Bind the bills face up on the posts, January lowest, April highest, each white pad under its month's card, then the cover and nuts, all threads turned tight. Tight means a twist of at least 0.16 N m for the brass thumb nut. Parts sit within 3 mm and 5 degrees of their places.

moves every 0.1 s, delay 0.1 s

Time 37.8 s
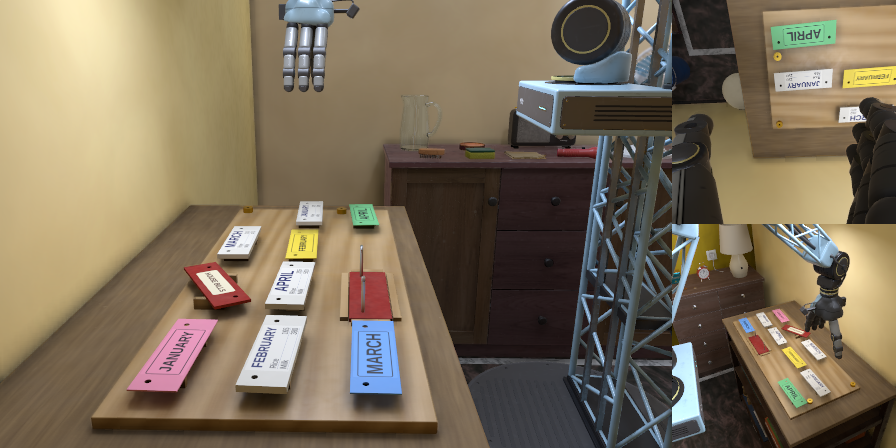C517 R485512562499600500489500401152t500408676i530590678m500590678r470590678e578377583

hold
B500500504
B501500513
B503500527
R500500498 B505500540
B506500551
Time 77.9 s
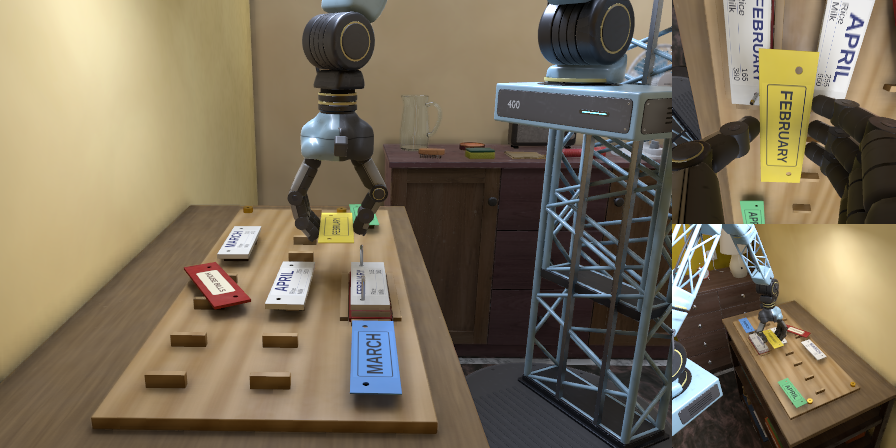C517 R502564463499600500400499500052t500462676i530537678m500537678r470537678e552397500

R524503456500501500500
R521506462e509507477
R514509475499501500500
R506510488
R501507497
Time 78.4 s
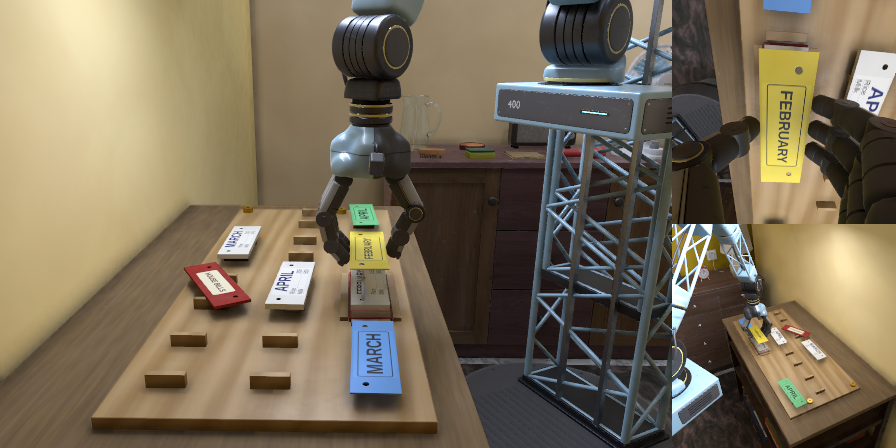C517 R511567446499600500400499502052t500462676i530537678m500537678r470537678e556401490

hold
hold
R500499500
hold
hold
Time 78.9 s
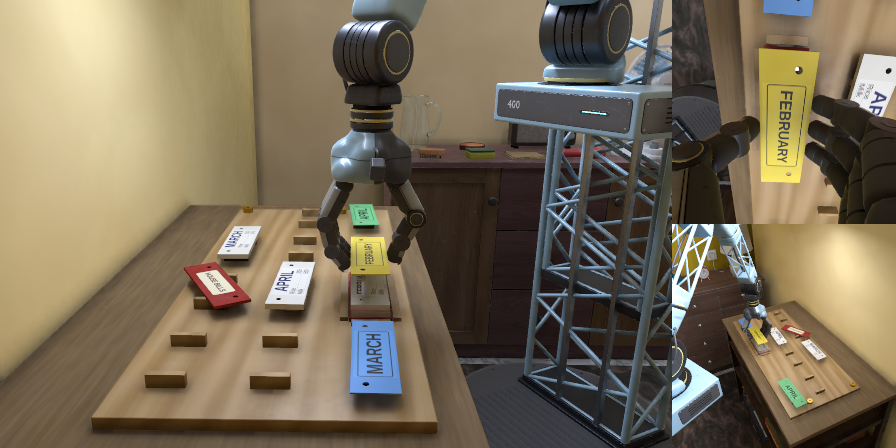C517 R511568446499600500400499501052t500462676i530537678m500537678r470537678e555401489

R500502501501500500500
R500505501
R500508500
R500509500
hold
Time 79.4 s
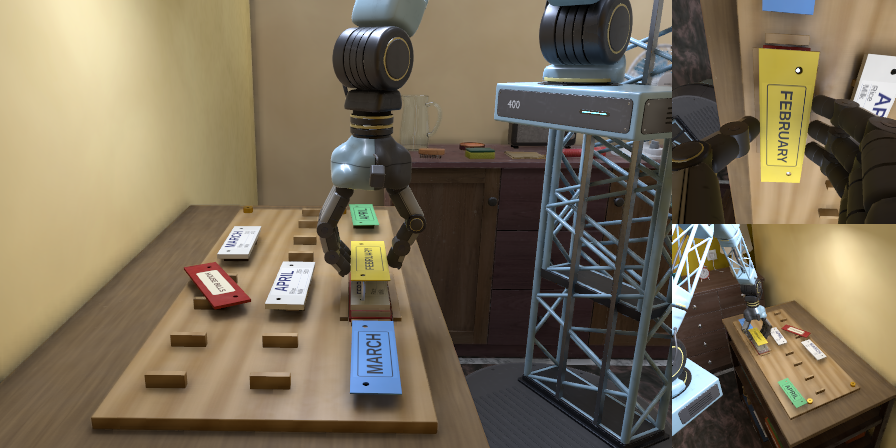C517 R511571446499600501400499501052t500462676i530537678m500537678r470537678e554403488

hold
R500500500
hold
R500501500
R500503500
R500506500
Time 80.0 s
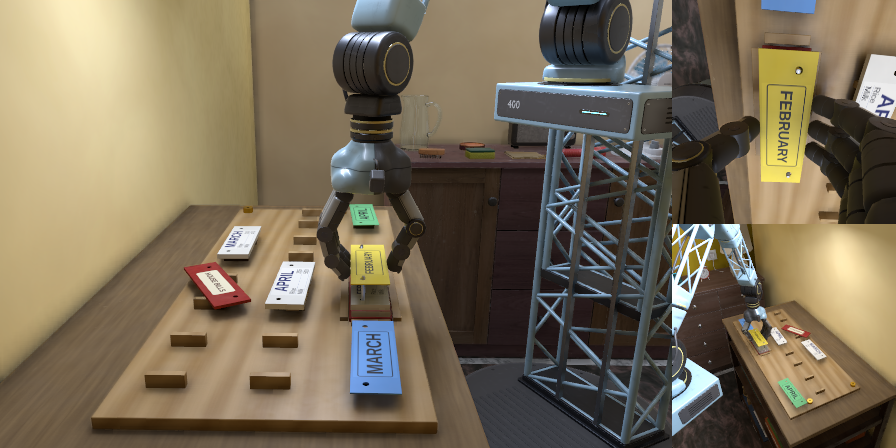C517 R511572446499600501400499501052t500462676i530537678m500537678r470537678e554404487

R500512500
R501516501
R501514501
R500509501
R499504500t500501500
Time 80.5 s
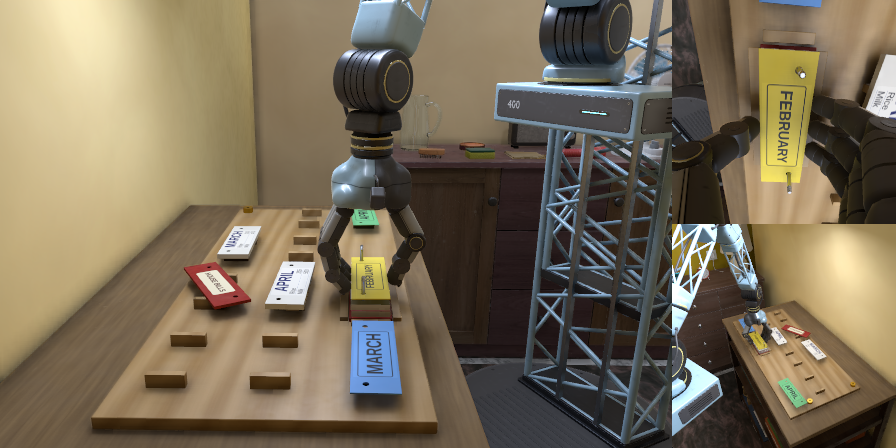C517 R511578446499600501400499501052t500462676i530537678m500537678r470537678e551408485

Rt500499500i500501500m500501500r500501500
hold
Rt500498500i500502500m500502500r500502500
Ri500502500m500502500r500502500
Rt500497500i500503500m500503500r500503500
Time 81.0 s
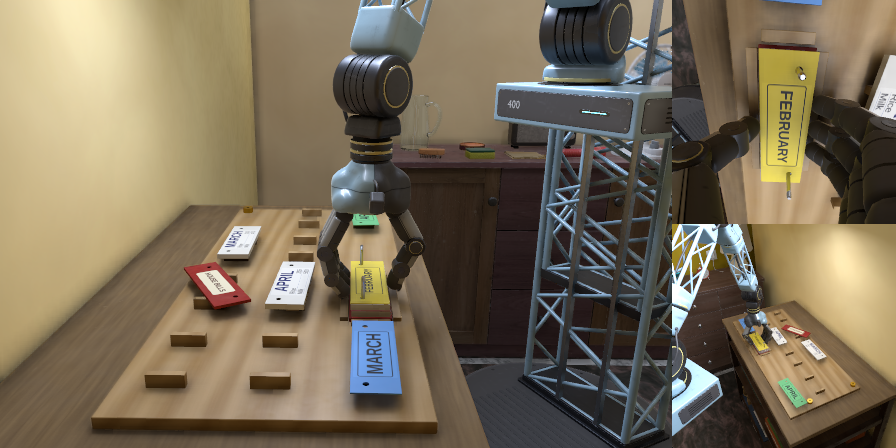C517 R511579446499600501400499501054t500460676i530538678m500538678r470538678e551408484

Rt500497500
hold
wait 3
R500494500t500497500i500503500m500503500r500504500
R500487500
R500474501t500497500m500503500r500503500
